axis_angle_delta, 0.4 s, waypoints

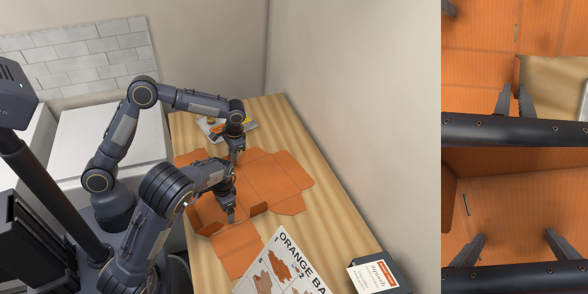R 417 -45 15, 0 0 -100, 0 100 0, 99. L 539 128 64, -9 0 -100, 1 100 0, 12. Base. Camera 209 -587 933, 26 65 -72, 90 -43 -6

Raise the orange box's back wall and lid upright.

right position: -0.1 -0.1 -1.3; rotation: -0.56 0.82 0.04 0.3; gripper: 10.0
left position: 0.0 0.0 0.0; rotation: -0.28 -0.82 -0.49 0.1; gripper: 0.0
base: 0.0 0.0 0.0
